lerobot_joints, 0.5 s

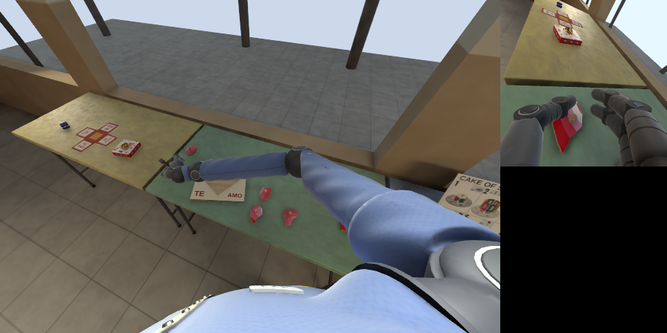R joints 57 8 -95 82 -1 -51 147, 869 311 91, 75 39 -54, 61 -72 33, 25, tips 0 -24 177, 15 23 178, -15 23 178. Torso joints 849. Base. Head -10 50. Camera 134 -15 880, 63 -11 -77, -17 -99 0
{"j1.pos": 57.3, "j2.pos": 8.2, "j3.pos": -94.6, "j4.pos": 82.4, "j5.pos": -0.8, "j6.pos": -51.4, "j7.pos": 146.8, "grip.pos": 16, "thumb_x.pos": 0.0, "thumb_y.pos": -24.3, "thumb_z.pos": 177.0, "index_x.pos": 15.2, "index_y.pos": 22.5, "index_z.pos": 178.0, "middle_x.pos": -15.2, "middle_y.pos": 23.1, "middle_z.pos": 178.4, "t1.pos": 848.9, "forward.pos": 0.0, "left.pos": 0.0, "turn_left.pos": 0.0, "pan.pos": -9.7, "tilt.pos": 49.9}

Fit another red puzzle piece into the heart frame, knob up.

{"j1.pos": 56.3, "j2.pos": 7.8, "j3.pos": -96.8, "j4.pos": 80.5, "j5.pos": 2.8, "j6.pos": -49.7, "j7.pos": 145.9, "grip.pos": 16, "thumb_x.pos": 0.0, "thumb_y.pos": -24.7, "thumb_z.pos": 176.8, "index_x.pos": 15.2, "index_y.pos": 21.8, "index_z.pos": 178.0, "middle_x.pos": -15.2, "middle_y.pos": 23.1, "middle_z.pos": 178.4, "t1.pos": 849.9, "forward.pos": 0.0, "left.pos": 0.0, "turn_left.pos": 0.0, "pan.pos": -9.7, "tilt.pos": 49.8}
